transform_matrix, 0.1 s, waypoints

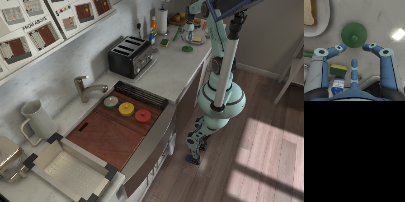R 410 -428 369, -1 1 -100, -1 100 1, 46, tips 0 -31 146, 27 16 146, -27 16 146. Base. Camera -139 1147 1299, 35 -59 -73, -87 -50 -1
matrix: -1.000 -0.007 -0.009 0.410 -0.008 1.000 0.008 -0.428 0.008 0.008 -1.000 0.369; gripper: 0.046; thumb: 0.000 -0.031 0.146; index: 0.027 0.016 0.146; middle: -0.027 0.016 0.146
base: 0.000 0.000 0.000

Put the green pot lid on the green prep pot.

matrix: -1.000 0.000 -0.004 0.409 0.000 1.000 -0.004 -0.428 0.004 -0.004 -1.000 0.365; gripper: 0.045; thumb: 0.000 -0.029 0.146; index: 0.026 0.015 0.146; middle: -0.025 0.015 0.146
base: 0.000 -0.001 0.000
